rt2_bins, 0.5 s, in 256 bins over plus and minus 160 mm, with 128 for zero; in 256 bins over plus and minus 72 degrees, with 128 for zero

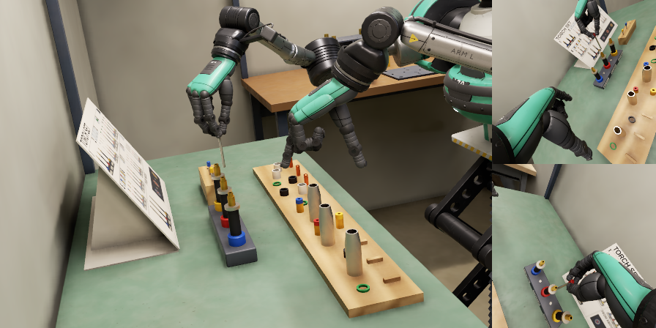R 642 1 219, -1 0 -100, 86 51 -1, 1, tips 15 39 124, 24 56 126, 7 54 125, -10 41 61, -21 40 55. L 527 288 220, -1 0 -100, -86 50 0, 72, tips 15 12 123, 16 -105 124, 6 -44 74, -10 -40 66, -21 -39 60. Base. Camera 774 1106 519, -15 -93 -32, -97 20 -12

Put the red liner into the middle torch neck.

0 128 130 127 128 128 128 255 128 128 128 128 128 128 128 128 128 128 128 128 128 128 128 128 128 128 128 128 128 66 128 128 128 128 128 128 128 128 128 128 128 128 128 128 128 128 128 128
